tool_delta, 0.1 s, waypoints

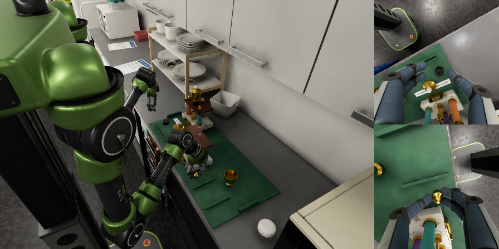R 40 790 645, 0 100 0, -95 0 -31, 15, tips 0 -16 145, 12 16 147, -12 15 147. L -197 714 1073, 0 100 0, 10 0 100, 39, tips 0 28 145, 12 -28 147, -12 -28 146. Base. Camera 1856, 0 62 78, 100 1 0

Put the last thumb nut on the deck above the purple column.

R491497416500500500486t500510496i500491497m500491497 L500500500500500502499t500500500i500500500m500500500 B500500500
